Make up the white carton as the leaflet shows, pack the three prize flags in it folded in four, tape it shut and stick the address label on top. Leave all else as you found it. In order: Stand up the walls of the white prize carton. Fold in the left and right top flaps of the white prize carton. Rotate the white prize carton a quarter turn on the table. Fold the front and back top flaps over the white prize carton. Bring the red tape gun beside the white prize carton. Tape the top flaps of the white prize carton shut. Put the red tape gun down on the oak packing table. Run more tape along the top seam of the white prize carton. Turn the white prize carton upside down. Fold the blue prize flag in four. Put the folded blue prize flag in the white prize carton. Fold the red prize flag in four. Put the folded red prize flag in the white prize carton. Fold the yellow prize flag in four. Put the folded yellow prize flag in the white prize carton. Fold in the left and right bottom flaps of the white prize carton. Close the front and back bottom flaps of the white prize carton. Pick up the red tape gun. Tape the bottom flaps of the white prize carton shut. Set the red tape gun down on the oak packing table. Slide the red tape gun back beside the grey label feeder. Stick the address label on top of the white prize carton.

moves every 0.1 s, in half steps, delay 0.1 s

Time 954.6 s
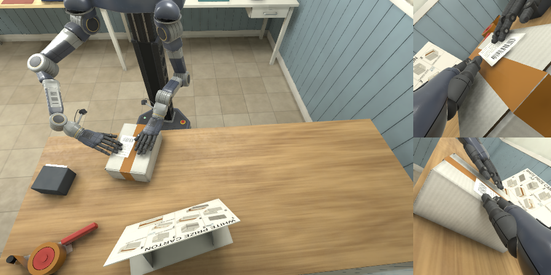C557 R381723373533594490590466474030t555604574i527643597m504654601r482645598l460623585e307661447 L435719379495594465538534586030t555396574i527354595m505347602r482355598l460376584e465709489

L521492501
Ri500496504r501496503 L518494501
Ri500497503m500491510
Ri500496503
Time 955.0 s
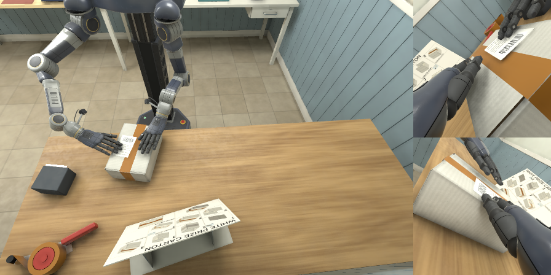C557 R381723373533594490590466474030t555604574i527643597m504654601r482644598l460623585e307661447 L439718380495594465538534586030t555396574i527354595m505347602r482355598l460376584e466709489

Ri500496504r500498502
hold
Ri499496504r500499502 L501500502
Ri499496505
Rr500498503 L498504501501500502500
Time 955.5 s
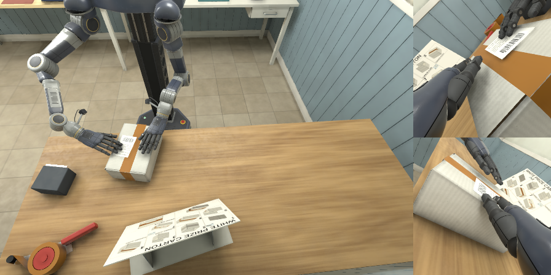C557 R381723373533594490590466474030t555604574i527643597m504654601r482645597l460623585e307661447 L439718380495594465539534586030t555396574i527354595m505347602r482355598l460376584e466709489

Rr500497504 L496510501
Rm500490510 L494514502502500503500
L494514502
L496514501502498503500
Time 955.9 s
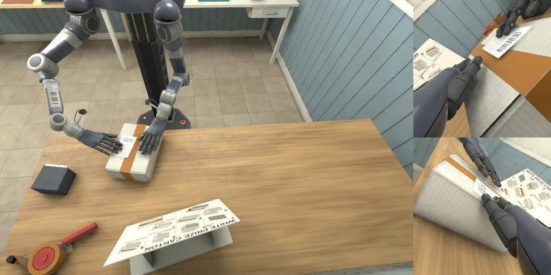C557 R381723373533594490590466474030t555604574i527643597m504654601r482645598l460623585e307661447 L438720380493594467538533586030t555396574i527354595m505347602r482355598l460376584e465709489

Ri500496504r500498502 L496516501
R497512502 L496514501502500503500
R497508502 L494514502502500503500
R497508502503498508500 L496512501
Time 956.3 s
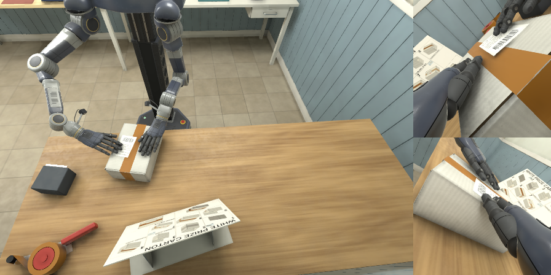C557 R381722373533594490590466474029t555604574i527643598m504653602r482644598l460623585e307661447 L437723380491594468536533587031t555396574i527354594m504345600r482355597l460376584e464709490

R494508499503494508500i500497503m501490510 Li500501501
R493510498503492508500m501491509r501499501
R492510499502492506500i500498502 Lm501503504
R493510500502492506500 Li500502502
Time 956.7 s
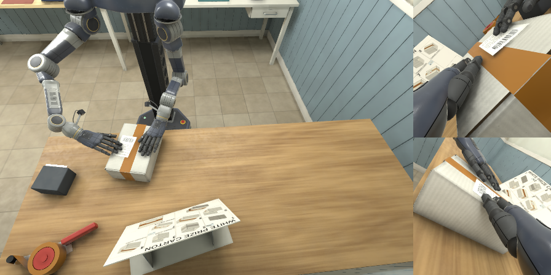C557 R381722372533594492591466478029t555604574i527642598m504653602r482644598l460623585e309660446 L437723380490594467536535587031t555396574i527354594m504344599r482354596l460376584e463709491

R493510500502492506500r501499501 Li500503503r501502502
R492510499500492507500m502491509r501499500 Li500504504m501503503
R493510500500492507500i500498502
Ri500498502r500499501 Lm501504504r501502502
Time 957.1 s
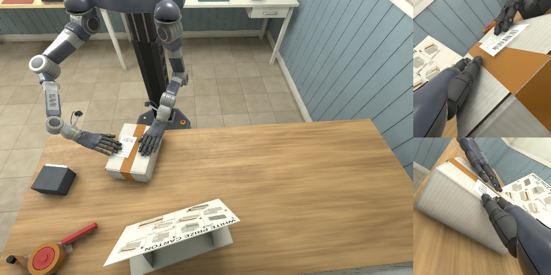C557 R380722372533594493592467482029t555604574i526643597m503653602r483644598l460623585e311660445 L437723380490594466536535587031t555396574i527355595m504345600r482355597l460376584e463709491

Rm503491509r500498502 Li500503504m501505505
Li500504504m501505506
Ri501498502r500498503 Li500504504r501502502
Rm504491509r500499502 Li500504505m501505506r501502503
Li500504505r501502503
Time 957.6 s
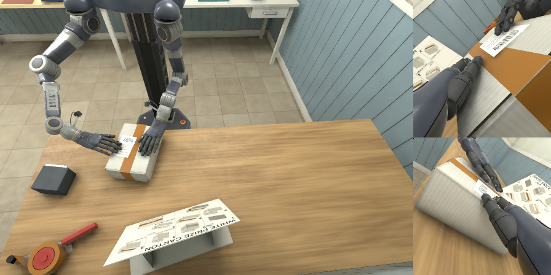C557 R380722372533594493593467483029t555604574i526643597m503653602r483644598l460623585e311660444 L437723379490594466536535587030t555396574i527356596m504346601r482356597l460376584e463709491

R495508504i501498503r500500501 Lm501506506r501502502
R495500504
R495488504i500499502r500499500 Lr501501501
R497480502m503492508 Lr501501502
R500476503i500501498 Lm501506506
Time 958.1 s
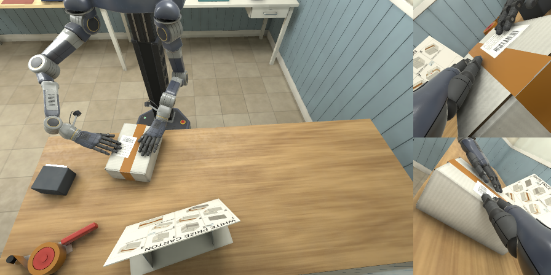C557 R379721372532595494593467483027t555604574i527642599m506650605r483644599l460623585e311659444 L437723379490594466536535587029t555396574i527356597m504346601r482356598l460376584e463709491

R512482499501502502500i500502498m500496504r500499500 Lm501506507r500501501
R524492495500506500500m498505496r499504495
R531498494500508500500m497508492
R532498496499510498500i500501499
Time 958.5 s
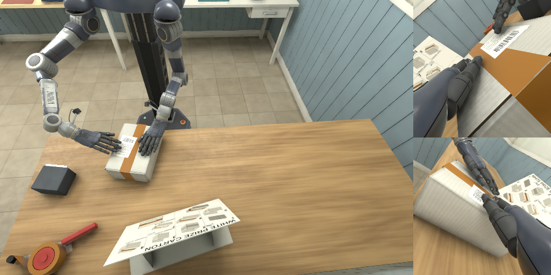C557 R381717371531595494593469481026t555604574i527644597m507646610r483640604l460623585e310657444 L437723379490594466535535587029t555396574i527357597m504346602r482356598l460376584e463709491

R530498497499510498500i500501498m499504495r500503496 Lm502506506
R528500497499508498500r500499500 Lr501500500
R519508495m500501499
R509516498500502500500i500501498r500504495 Lr500499500
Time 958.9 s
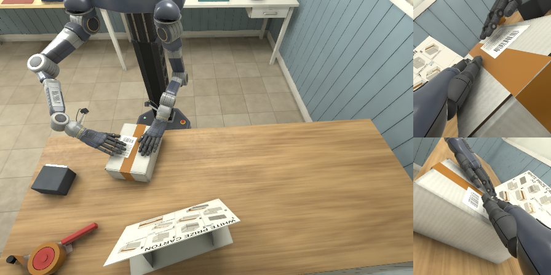C557 R388718370531595491591468475030t555604574i527643598m504653602r483641602l460623585e312658443 L437723379490593466535535587029t555396574i527357597m504347602r483356598l460376584e463709491

R501522502i500501498
R500524503i500502497e508510501 Lm501506507
R500522503i500502497e509508498
R500524503r499502497e510510500 Lr500499499
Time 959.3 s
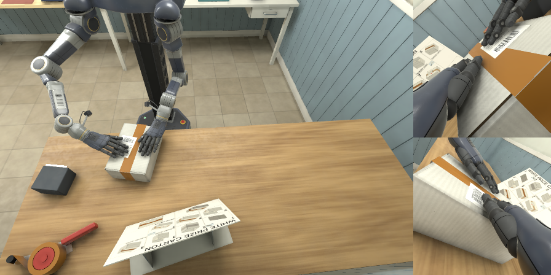C557 R389722369531594491591467474029t555604574i527642599m504654602r483643600l460623585e314661443 L437723379490594466536535587029t555396574i527357597m504346602r483355598l460376584e463709491

R500522503r500498502
Ri499497503m500499501r499500498 Li501503504r500499499
Ri500499500m500498502 Lr500499499
Ri500496503r499500498
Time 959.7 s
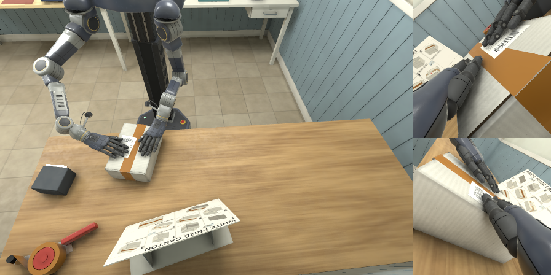C557 R389723369534593489590465474031t555604574i527644596m504655600r483645597l460623585e314663444 L437723380490594466535535587029t555396574i527356597m504346602r483354596l460376584e463709491

R494514502i500499499m500497504r499500498 Li501503503m502506506
R487514503i500496503m500496504r499499498
R481514505i500499499m500496505r499496502 Lm502507507
R476512505r499498499 Li500504504
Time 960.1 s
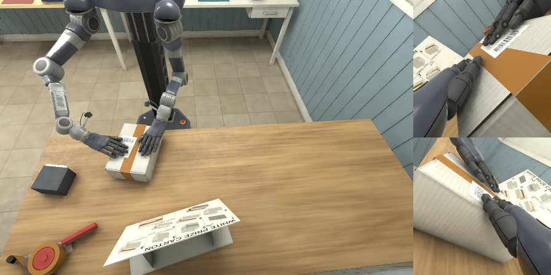C557 R389724370534594490590465474032t555604574i527646595m504656599r482647595l460623585e314663444 L437723379490594466535535587030t555396574i527356596m505346601r483353596l460376584e463709491

R476510505i500499499r500497502 Li500504505
R479508506i500497502m500494507r500499500
R484498505i500497504m500492509r500498502 Li500504505
R491484504m500491510r500498503
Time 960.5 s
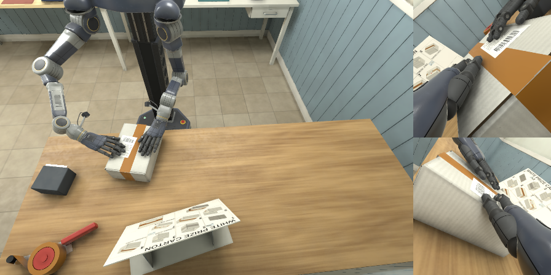C557 R385724370533594490590465474033t555604574i527645592m504657597r482646593l460623585e312663445 L437723379490594466535535587029t555396574i527356597m505346601r483353596l460376584e463709491

R496474505i500498504r500499503 Li499505505m501507508
R499470506m500494507r500501501e488472497
R509478516i500500501m500499502r501500502e487478500 Li499504504m501507507
R519488528m500503496r501499502e485490507 Li500503503
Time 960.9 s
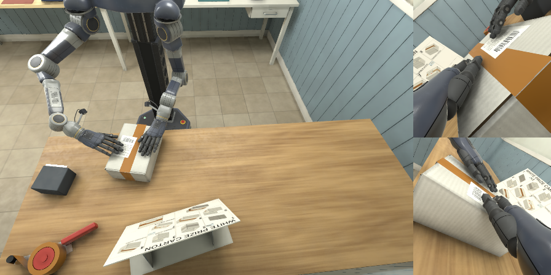C557 R383719371531595491591467474027t555604574i527643597m504649607r482645596l460623585e309659445 L437723379490593466535536586029t555396574i527357597m504347602r483353596l460376584e462709491

R525496536i500501500m500504495e484496512
R525498536e487496510
R525498536m500502498e489496508 Li500503503
R525498536r500501500e489496508 Lm501506507
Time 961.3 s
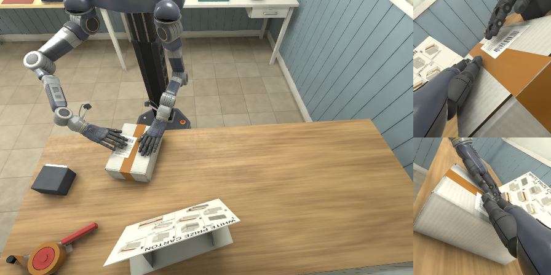C557 R388718378531595491591468474029t555604574i527644597m504652603r483644598l460623585e306657447 L437723379490593466535535587029t555396574i527357597m504347602r483353596l460376584e463709491

R518506524e497500502
R507516510
R501522502 Lm501506507
R500522500 Lm501506506
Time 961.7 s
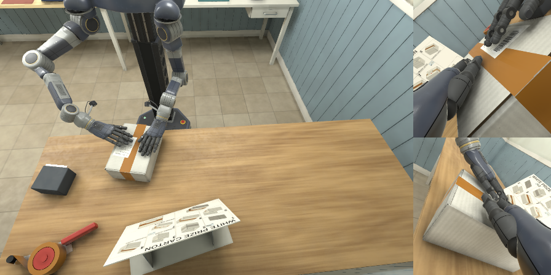C557 R392719383531595491591468474030t555604574i527644597m504653602r483645597l460623585e304657448 L437723379490593466535535587029t555396574i527357597m504346602r483353596l460376584e463709491

R501522502 Lm501507507
R501524502
R500520503r500497503
Ri500498502r500497503
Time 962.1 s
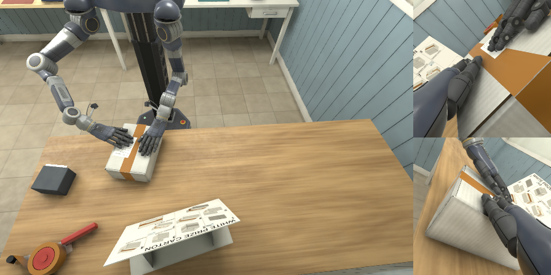C557 R392723383532594490590466474032t555604574i527646595m505656599r483647596l460623585e306662449 L437723379490594466535535587029t555396574i526357597m504347602r483353596l460376584e463709491

R501512502i500497503m500496505r500497503 Lm502507506
hold
R492510503i500496504m500495506r500496504
R486510505m500494507 Li501503504m502508508
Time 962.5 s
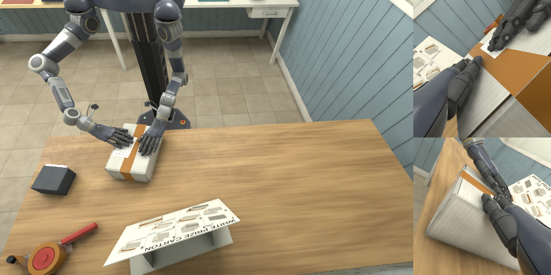C557 R392724383534594490590465474033t555604574i527646593m504657598r482647594l460623585e306663450 L437723379490594466536535587029t555396574i526357596m504347601r483353596l460376584e463709491

R481510505i500497504
R476510505i500495506m500493508 Lm502507508
R476510505m500493509
R476510505m500492509 Li500503503m501508508
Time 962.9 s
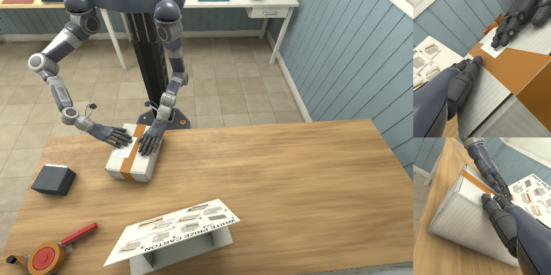C557 R389724383533594490590465474032t555604574i527646594m504656598r482647594l460623585e304663451 L437723379490594466536535587029t555396574i527356597m505347601r483353596l460376584e463709491

R476512505m500492510r499496505e491490504 Lm501507508
R476512505m500493508e491488502
R476512505i500495506m500492509r500495505 Li500503504
R476512505m500491510r500495506 L498510504
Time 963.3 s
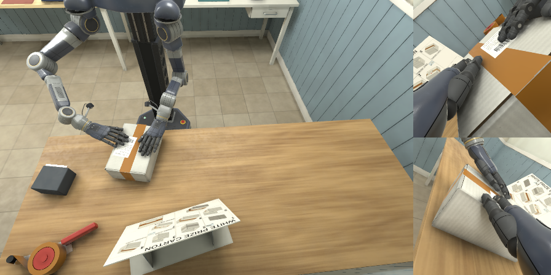C557 R385723384534594490590465474032t555604574i527645595m504656600r482646596l460623585e301663454 L437723379490594466536535587029t555396574i527356596m505346602r483353596l460376584e463709491

R475514507i500495506m500491510r500495506
R474516505i500495506m500492508 Li499504505
R480516503m500491509r501496505 Li499505505
Rm500492507 Li499506506m501507508
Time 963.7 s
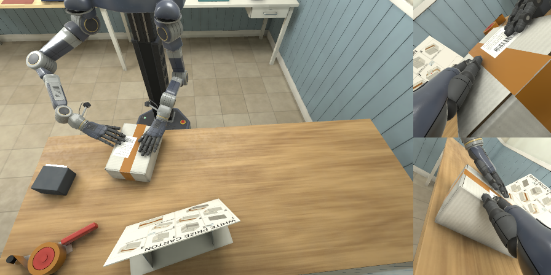C557 R382723385534593489590464474030t555604574i527644597m505654602r482645598l460623585e300663456 L437723380490593466535535587029t555396574i527356597m505346602r483353596l460376584e463709491

Rm499491508
Rm499493506r500497503 Li500503502m501506507
Ri499496504m499493506 Lm501509508
Rm499495504 Lm501510509
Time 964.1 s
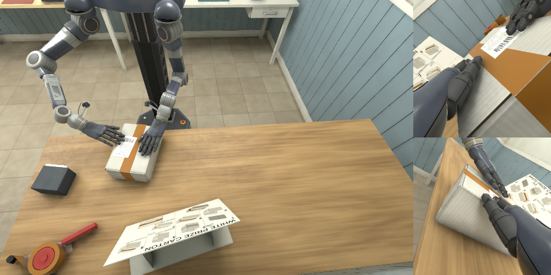C557 R381723385534593489590464475030t555604574i527643597m505654602r482645598l460623585e300663456 L437723380490593466535536586029t555396574i526357597m504346602r483353596l460376584e463709491

Rm499495504r501497503 Lm501509508
Rm499497502 Li500502503m501507507
R491514502m499497502
R491502502m499498500 L498496504
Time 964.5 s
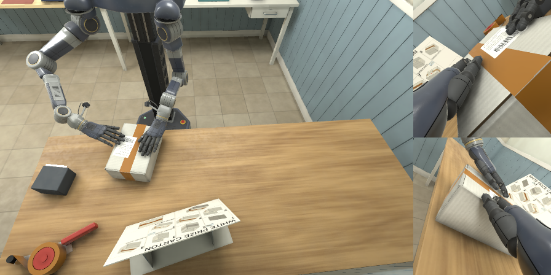C557 R381723385534593490590464475030t555604574i527644597m505654601r482645597l460623585e300663456 L437723379490593466536535587029t555396574i527357597m504347602r483353596l460376584e463709491

R491486502 L498480504
R496470501m499500498e491464492 L500468503
R498462504m500501499e490462493 L502460503i500499499
R487460510501502504500i500502498m500501500r499502498e482464503 L517460512503502498500i500498498m500496496
